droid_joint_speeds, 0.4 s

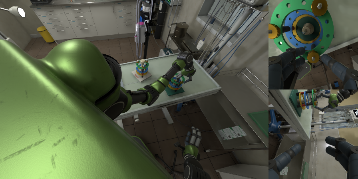R joints -25 -35 144 0 -68 1, 408 -72 198, 90 40 -17, 16 7 99, 49, tips 0 -34 145, 12 33 146, -12 33 146. L joints 4 37 78 32 -91 131, 702 208 169, -1 1 -100, 61 -79 -1, 32, tips 0 25 146, 12 -24 147, -12 -24 147. Torso joints 655. Base. Head 52 57. Camera 76 56 812, 34 43 -84, 79 -62 0

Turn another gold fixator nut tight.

[0.00, 0.00, 0.00, 0.00, 0.00, 0.00, 0.61, 0.000, 0.000, 0.000, 0.000, 0.000, 0.000, 0.000, 0.000, 0.000, -0.13, -0.12, 0.21, -0.79, 0.34, 1.23, 0.88, 0.000, -0.017, 0.000, 0.000, 0.019, 0.000, 0.000, 0.016, 0.000, 0.000, 0.000, 0.000, 0.000, 0.00, 0.00]
